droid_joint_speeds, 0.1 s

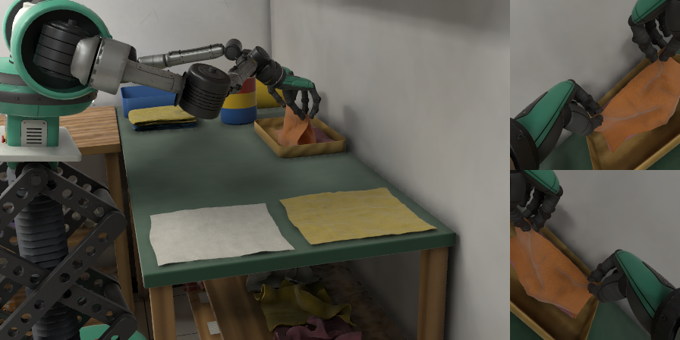R joints 76 12 -72 70 21 -62 58, 690 22 101, 27 0 -96, 96 10 27, 3, tips 15 39 123, 22 50 126, 4 62 125, -12 51 122, -28 52 109. L joints 64 36 -50 74 52 -45 7, 715 186 101, 26 -8 -96, -89 35 -27, 0, tips 15 -34 123, 21 -47 125, 4 -51 124, -12 -47 122, -28 -49 109. Torso joints 222. Base. Camera -88 -1597 533, 34 89 -31, 93 -37 -4

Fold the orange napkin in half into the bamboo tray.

[-0.04, -0.07, -0.02, -0.18, -0.15, 0.17, 0.10, 1.00, 0.000, 0.000, 0.000, 0.000, 0.000, 0.000, 0.000, 0.000, 0.000, 0.000, 0.000, 0.000, 0.000, 0.000, 0.000, 0.02, -0.13, -0.01, -0.26, 0.05, 0.16, -0.14, 1.00, 0.000, 0.000, 0.000, 0.000, 0.000, 0.000, 0.000, 0.000, 0.000, 0.000, 0.000, 0.000, 0.000, 0.000, 0.000, -0.001, 0.000, 0.000, 0.00]
